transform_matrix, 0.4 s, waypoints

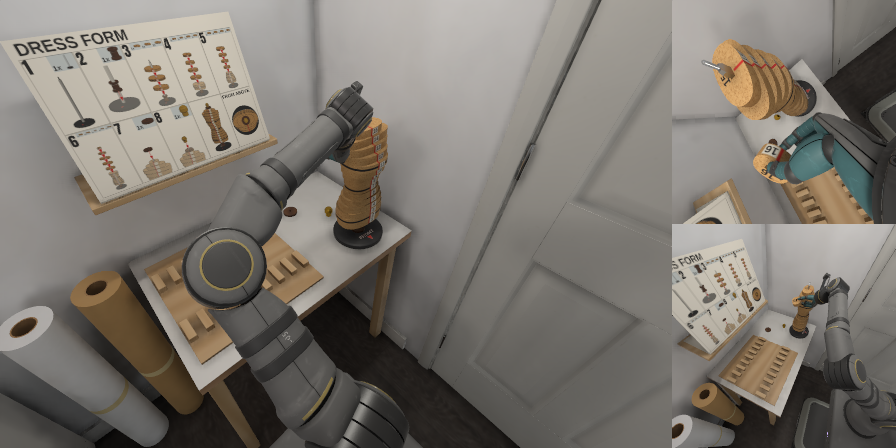R 487 -345 364, 96 -11 -27, -30 -37 -88, 7, tips 13 26 104, 13 53 105, 6 38 53. Base. Camera -1 99 717, 52 -52 -67, -71 -71 0
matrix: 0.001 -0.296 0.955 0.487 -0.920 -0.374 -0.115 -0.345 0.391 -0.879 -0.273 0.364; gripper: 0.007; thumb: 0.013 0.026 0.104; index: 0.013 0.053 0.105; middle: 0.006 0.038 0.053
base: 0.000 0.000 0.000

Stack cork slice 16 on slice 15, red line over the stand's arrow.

matrix: -0.308 -0.105 0.946 0.466 -0.942 -0.106 -0.318 -0.442 0.134 -0.989 -0.066 0.436; gripper: 0.000; thumb: 0.014 0.040 0.100; index: 0.015 0.039 0.101; middle: 0.006 0.037 0.053
